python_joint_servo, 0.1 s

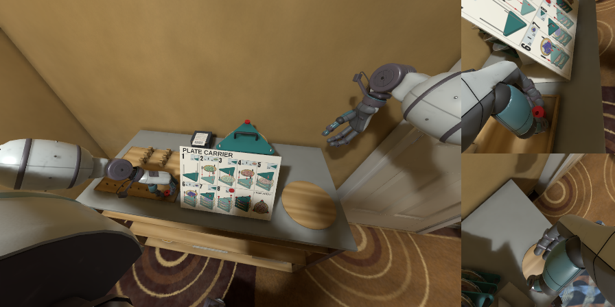R joints 93 40 -81 79 93 -94 102, 748 -171 290, -34 63 -70, 30 -63 -71, 44, tips 22 26 153, 30 90 154, 6 90 154. L joints 45 97 -82 119 103 -14 -42, 367 467 31, -1 0 -100, -74 67 1, 24, tips 21 -33 153, 30 -76 155, 6 -78 155. Torso joints 556. Base. Head 22 46. Camera 120 30 707, 65 26 -72, 37 -93 0
right.servo_j([1.630, 0.698, -1.405, 1.380, 1.618, -1.641, 1.781])
right.gripper.move(0.044)
right.move_thumb(0.022, 0.026, 0.153)
right.move_index(0.030, 0.090, 0.154)
right.move_middle(0.006, 0.090, 0.154)
left.servo_j([0.789, 1.694, -1.423, 2.072, 1.793, -0.237, -0.726])
left.gripper.move(0.024)
left.move_thumb(0.021, -0.033, 0.153)
left.move_index(0.030, -0.076, 0.155)
left.move_middle(0.006, -0.078, 0.155)
torso.move(0.556)
base.move(0.000, 0.000, 0.000)
head.move(0.384, 0.798)

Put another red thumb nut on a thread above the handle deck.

right.move_index(0.030, 0.090, 0.155)
right.move_middle(0.006, 0.091, 0.154)
left.move_thumb(0.022, -0.033, 0.153)
left.move_index(0.029, -0.077, 0.155)
left.move_middle(0.006, -0.079, 0.154)
